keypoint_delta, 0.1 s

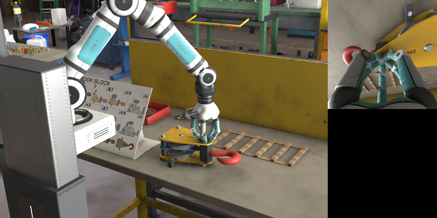R 132 719 1568, 0 100 0, 29 0 96, 15, tips 0 -16 145, 15 -5 145, 8 13 145, -9 12 145, -15 -5 145. Base. Camera 833, -1 35 94, 100 4 0

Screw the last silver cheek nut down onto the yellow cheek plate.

R500499500496500518504500482t500511494i485505491m492487492r509487491l514505492 B500500500
